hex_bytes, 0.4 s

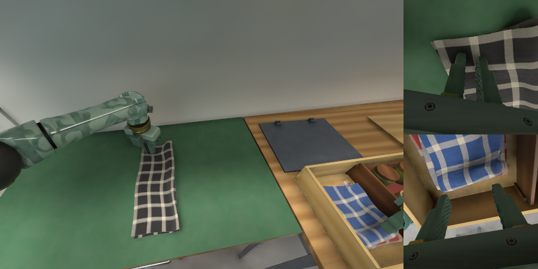R 438 387 101, 3 99 -11, 99 -2 15, 54. L -197 477 378, 0 100 1, 94 0 -34, 14. Base. Head -10 46. Camera 492, 0 72 70, 100 0 0

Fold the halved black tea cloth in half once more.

80F8027DF81B8057FD8267FC8077E6800800800DF1800800800800800
